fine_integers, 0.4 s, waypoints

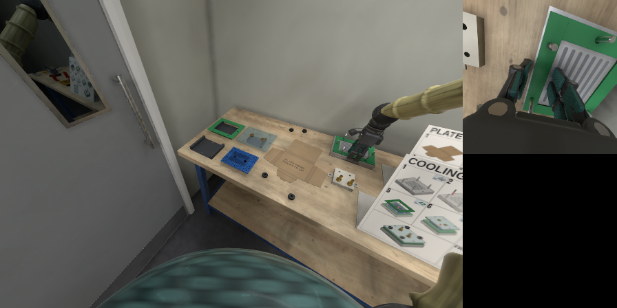R 720 -606 46, 0 0 -100, 86 -51 0, 42. Base. Camera 132 2 596, 72 3 -70, 4 -100 0
71957,-60572,4610,-27280,-15548,-48,4168,0,0,0

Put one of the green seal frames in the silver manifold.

71906,-60420,8377,-27285,-15529,-65,4169,2,1,-3
